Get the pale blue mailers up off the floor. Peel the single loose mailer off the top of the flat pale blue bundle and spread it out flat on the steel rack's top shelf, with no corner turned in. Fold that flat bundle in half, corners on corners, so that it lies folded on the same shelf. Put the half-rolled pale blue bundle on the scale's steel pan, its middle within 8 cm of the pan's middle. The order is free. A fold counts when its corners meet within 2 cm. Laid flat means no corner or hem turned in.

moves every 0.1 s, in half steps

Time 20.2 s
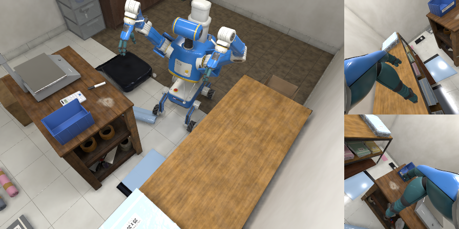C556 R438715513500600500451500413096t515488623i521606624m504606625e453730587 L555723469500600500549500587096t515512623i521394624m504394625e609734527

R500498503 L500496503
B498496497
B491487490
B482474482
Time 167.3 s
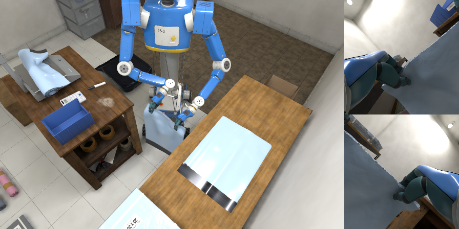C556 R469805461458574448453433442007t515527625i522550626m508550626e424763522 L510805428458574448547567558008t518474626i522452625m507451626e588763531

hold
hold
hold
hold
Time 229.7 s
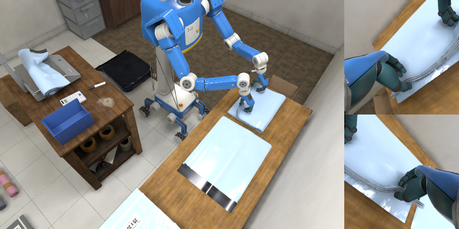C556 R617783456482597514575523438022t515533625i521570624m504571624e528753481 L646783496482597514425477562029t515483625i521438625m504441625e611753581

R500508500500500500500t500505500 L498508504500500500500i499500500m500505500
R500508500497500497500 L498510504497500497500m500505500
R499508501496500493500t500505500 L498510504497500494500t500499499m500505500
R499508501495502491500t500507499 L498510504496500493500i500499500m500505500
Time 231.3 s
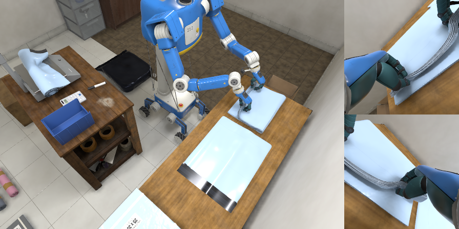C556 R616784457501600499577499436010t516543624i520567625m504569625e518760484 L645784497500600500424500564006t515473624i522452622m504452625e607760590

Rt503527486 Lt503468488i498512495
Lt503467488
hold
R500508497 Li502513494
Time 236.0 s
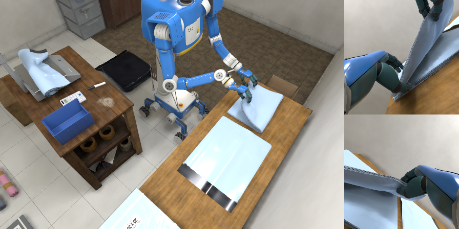C556 R616766457545581463563442448008t516547622i521570626m504570625e500770494 L637781500544582463437557552047t515484624i521422625m504422626e587773612

L522496482
L522494482
L522494482e521492478
L519494485e520492481
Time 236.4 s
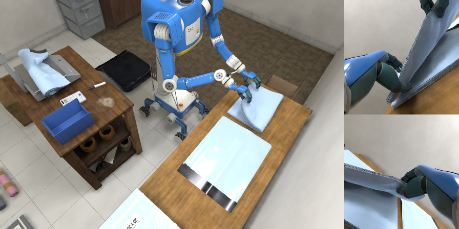C556 R616766457545581463563442448008t516547622i521570626m504570625e500770494 L642781497544582463437557552047t515484624i521422625m504422626e590772609

L512496492500498500500e513494488
hold
hold
hold
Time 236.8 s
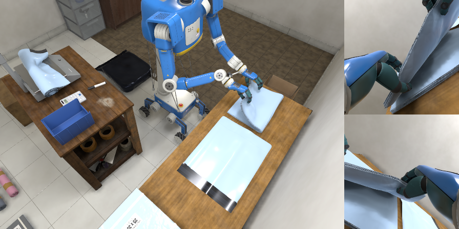C556 R616766457545581463563442448008t516547622i521570626m504570625e500770494 L643781495544582464436557552047t515484624i521422625m504422626e592771607

Lt500499501
Lt500495501i500505500m500505500
Lt500495500
Lt500494500i500505500m500506500
Lt500494499i500505500m500506500
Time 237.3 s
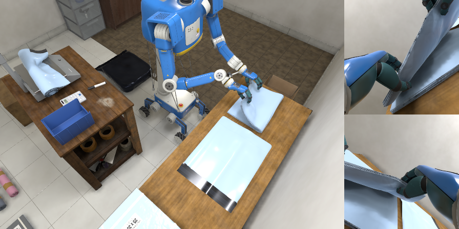C556 R616766457545581463563442448008t516547622i521570626m504570625e500770494 L643781495544582464436557552039t515481625i521427625m504427626e591771607

Li500505500m500506500
Lt500495500i500505500m500506500
Lt500496500i500505500m500506500
Lt500496500i500505500m500506500
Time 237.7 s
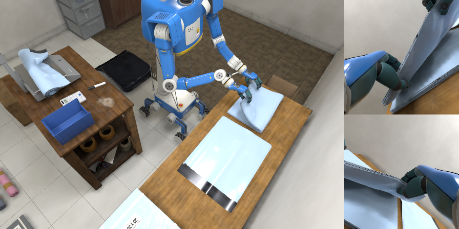C556 R616766457545581463563442448008t516547622i521570626m504570625e500770494 L643781495544582464436557552027t515476625i521433625m504435626e591771607

Lt500495500i500505500m500506500
Lt500495500i500505500m500506500
Lt500494500i500505500m500506500
Lt500494500i500505500m500506500
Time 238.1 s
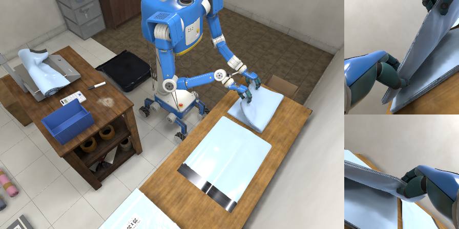C556 R616766457545581463563442448008t516547622i521570626m504570625e500770494 L643781495544582464436557552016t515472625i521439625m504442626e591771607

Lt500493500i500505500m500506500
Lt500493500i500505500m500506500
Lt500492499i500506500m500507499
Lt500496499i500507500m500508499
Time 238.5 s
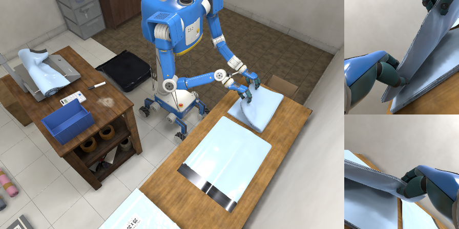C556 R616766457545581463563442448008t516547622i521570626m504570625e500770494 L643781495544582464436557552010t515470626i521443626m504447627e591771607

Li500509498m500505498
Li500510497m500503498
Lt501480495i499511496m501507496
Lt502469490i498517493m501510495
Lt503461484i497523489m501513493
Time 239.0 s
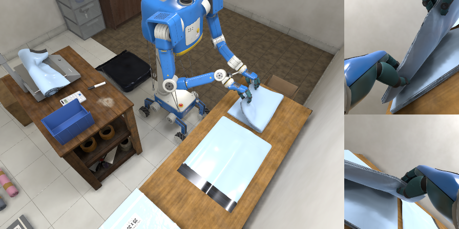C556 R616766457545581463563442448008t516547622i521570626m504570625e500770494 L643781495544582464436557552008t515470626i520446627m504449627e591771607

hold
Li498523489
hold
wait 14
R501490499 L506478497499502499500
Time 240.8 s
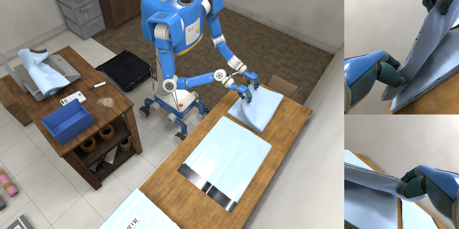C556 R616766457545581463563442448008t516547622i521570626m504570625e500770494 L643781495544582464436557552007t517470626i522446626m508449627e591771607

R507484496501500499500 L516460496
R513482493503500500500 L524444494
R513482493 L527440491500500497500
R513482491503500503500 L530440488499500499500
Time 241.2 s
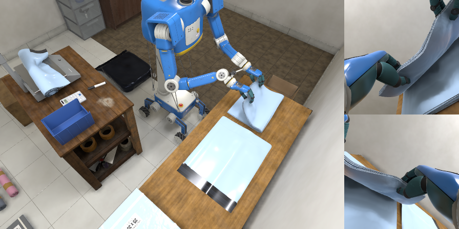C556 R619764455544582464563443447008t516547622i521570626m504570625e503769492 L649771494545581463437558552007t517470626i522447626m508449627e596769605

R515480489 L532440487500502500500
R516478488503500503500 L533444483503502503500
R516480488 L536446480504500504500
R515480486501500501500 L535450479504500507500
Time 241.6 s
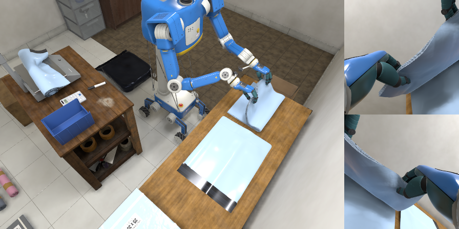C556 R623761452542584466564445446008t516547622i521570626m504570625e508766489 L656761489543583465436555554007t517470626i522447626m508449627e604764599

R513484488501500501500 L530454483503500506500e539466469
R507486493 L516470491t502463484
hold
L498492504500500500500
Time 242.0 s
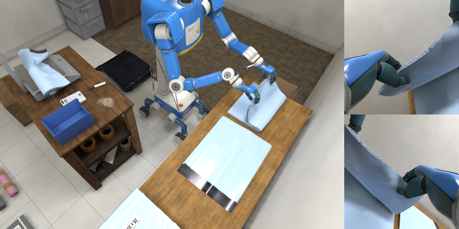C556 R624760451542584466565446446008t516547623i521570626m504570625e511765487 L659757487541585466435553554007t517470626i522447626m508449627e609760594

hold
L500494506
hold
L500496506
R499494501499500501500 L500494506
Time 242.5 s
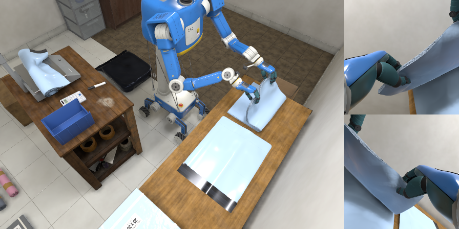C556 R624760451542584466565446446008t516547623i521570626m504569625e511765487 L659757487541585466435553554007t517470626i522447626m508449627e609760594

R506478495503500506500 L510484496503500503500
R516458488507500510500 L527470485507498507500
R529440476508500512500e558452457 L542456475509498513500
R539438469509498513500 L551450466509498513500
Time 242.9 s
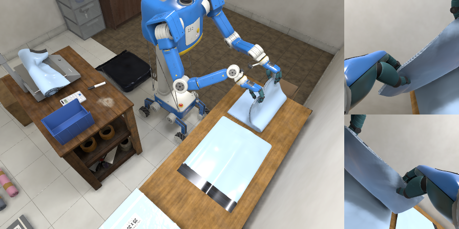C556 R628752448536588470568453444008t516546623i521569626m504569625e518760483 L665752483536588470432547556007t517471626i522448626m508449626e613755589

R547440459508500512500 L552450462508500512500
R551444455507500510500 L552452459508500509500
R555454454504500507500 L555458459505500506500
R557460452 L557464458
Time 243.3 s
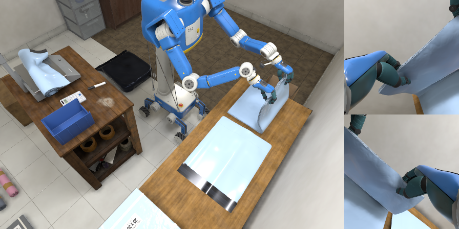C556 R639743439530592475571461442008t516546623i521569625m504568625e531747476 L675745474531592475429540559007t517471626i522448626m508449626e619742577

R558472451 L558472457
R560478450499500496500 L558478457
R561486448496500493500 L558484457496500496500
R560490450492500491500 L558488457493500493500
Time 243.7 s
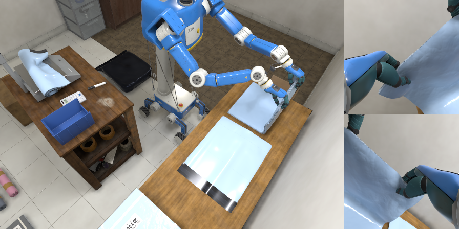C556 R652741428532591474571459442008t516546623i521569625m504569625e541736475 L687742464531591474430541558007t517471626i522448626m508449626e621731567

R554492455492500491500 L552490462493500490500
R547494462492500491500 L546492468493500490500
R529494476 L527494483493500493500
R510492490496500496500 L512492495
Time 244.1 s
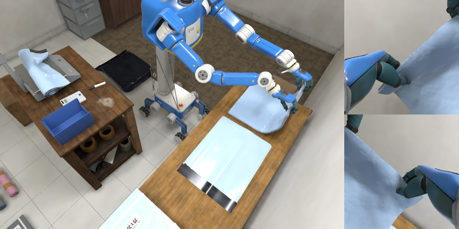C556 R661742421535589471569455444008t516546623i521569625m504569625e549727475 L695742458535589470432546557007t517471626i522448626m508449627e621721560

hold
hold
hold
hold
hold
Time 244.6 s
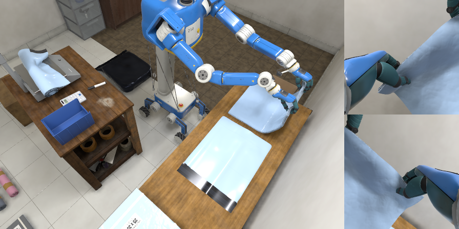C556 R661741421535589471569454444008t516546623i521569625m504569625e549727475 L695742458536588470432547556007t517471626i522448626m508449627e620721559

R477494519500502500500 L478498520501500501500
R455494537504502502500 L458502537504500504500
R439496549506502503500 L443502548505500506500
R434494553505500506500 L440500550507500507500
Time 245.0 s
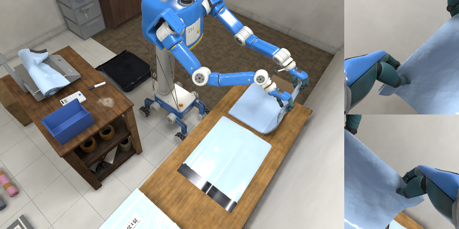C556 R654742426534590472569456442008t516546623i521569625m504569625e543734475 L689743463534590472431544557007t517471626i522448626m508449626e621729565

R433502554e455548498 L439506552505500506500e500548544
R433510554504500504500 L440512550504500504500e498548545
R432518553 L440520550
R434522553 L440522550
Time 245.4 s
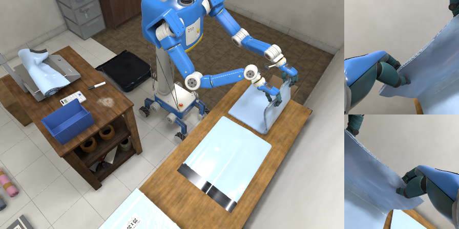C556 R642745437531591474570460442008t516546623i521569625m504568624e534745476 L678746472531591474430541558007t517471626i522448626m508449626e620740575

R436526552499500499500 L442526549500500500500
R436532552497500497500 L443530548499500496500
R442536546495500494500 L448532543496498493500
R452536539493500493500 L456532538493498493500
